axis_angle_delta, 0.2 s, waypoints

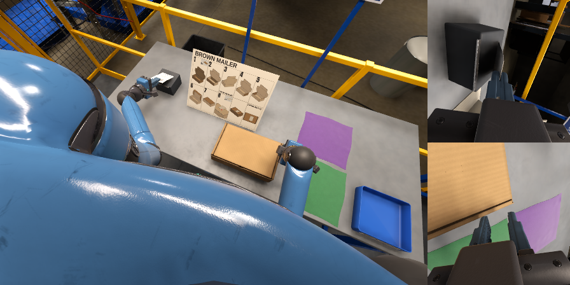R 438 -147 138, 47 1 -88, 88 0 47, 30. L 559 579 122, 93 0 -37, 37 0 93, 0. Base. Camera 84 25 813, 36 17 -92, 42 -91 0

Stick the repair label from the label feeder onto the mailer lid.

right position: 0.1 0.0 0.1; rotation: -0.45 0.89 -0.05 0.5
left position: -0.3 0.1 1.0; rotation: -0.03 0.97 -0.23 0.1; gripper: 0.0
base: 0.0 0.0 0.0
